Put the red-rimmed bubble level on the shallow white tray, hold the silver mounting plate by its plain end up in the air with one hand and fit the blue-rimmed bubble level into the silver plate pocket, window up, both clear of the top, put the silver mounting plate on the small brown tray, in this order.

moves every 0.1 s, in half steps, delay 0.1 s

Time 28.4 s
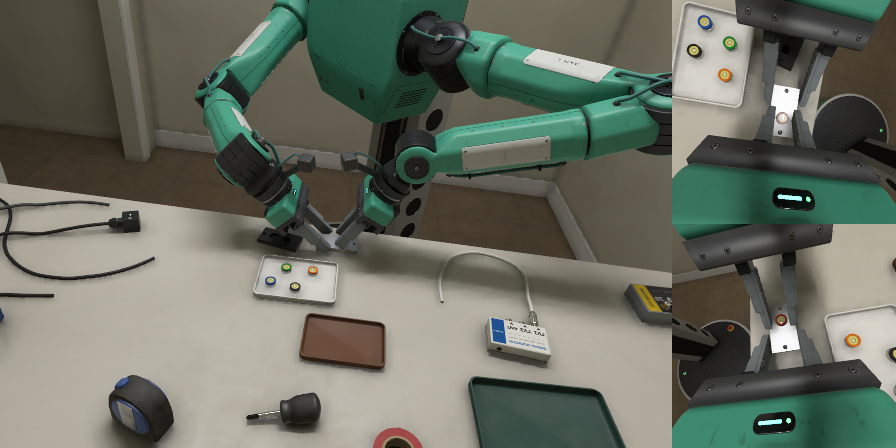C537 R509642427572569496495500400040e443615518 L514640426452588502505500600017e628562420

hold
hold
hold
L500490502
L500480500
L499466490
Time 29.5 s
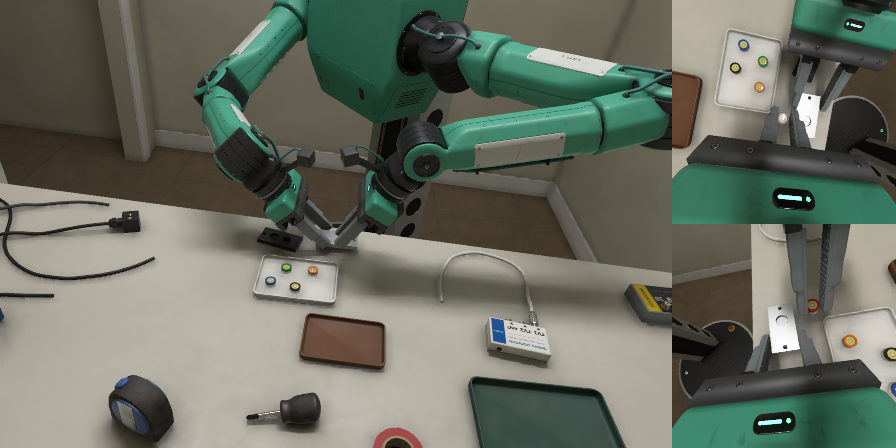C537 R507637427572570496495500400039e442613518 L512631410452587503505499600016e628563420

R434450495500510500500 L468506423498500500500
R410464490500518500500 L468514439
R403474487500522498500 L478520467
R399478487498524500500 L490518487
R399480487500524500500 L498510498
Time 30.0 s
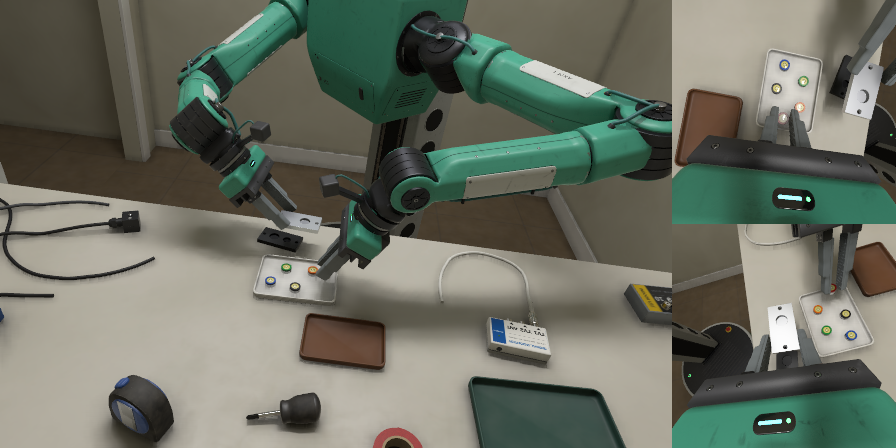C537 R488629424571569487481500402039e433609521 L506634396452588503506500600016e622571415

R399480487500524500500
R409482486500520500500
R421484488500518500500
R442488492500514500500
R464492497498508502500
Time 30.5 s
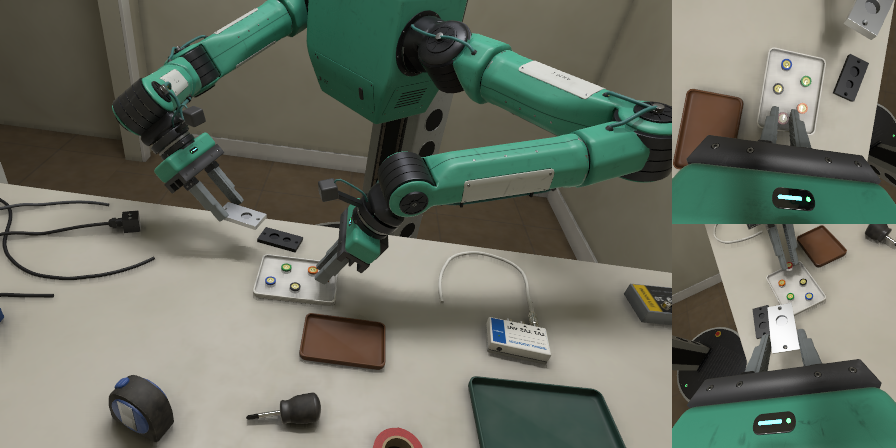C537 R464624420567569474463501407039e425604526 L506635396452588503505500600016e621572414

R486496500498504502500
R496496501500502500500
hold
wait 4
R504498503
hold
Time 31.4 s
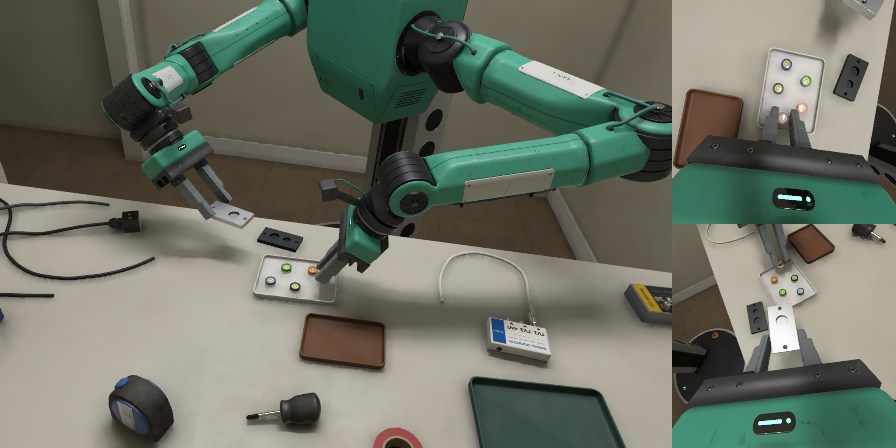C537 R461624419566569472460500408039e424603527 L506635396452588503505500600016e621572414

R501498504
hold
hold
L502506502
L502516502
